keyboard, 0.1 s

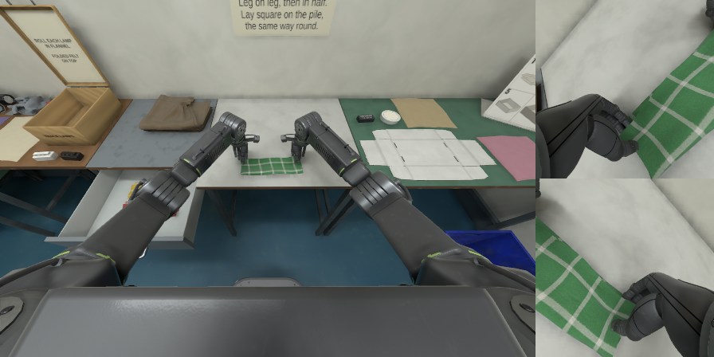R 116 581 484, 1 93 -38, -5 38 92, 20, tips 12 23 104, 18 56 105, 3 55 105, -11 57 103, -24 57 92. L -100 581 481, -2 92 -38, -4 -38 -92, 20, tips 13 -23 105, 18 -56 105, 3 -56 105, -11 -57 102, -24 -58 92. Base. Head 0 56. Camera 1388, 0 83 56, 100 0 0

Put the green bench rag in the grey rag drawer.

R> w2 k1 z6 thumb 0 1 0 middle 0 -1 0 L> d1 w1 z6
